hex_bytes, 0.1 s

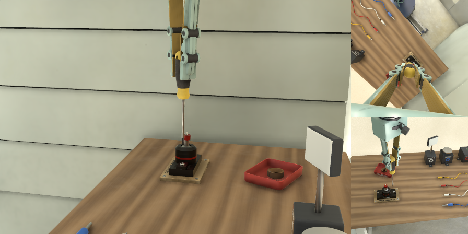R 16 136 951, 0 100 0, -45 0 89, 30. Camera 1234, 0 25 97, 100 0 0

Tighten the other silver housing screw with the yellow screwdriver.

7BF83779080280160EE14
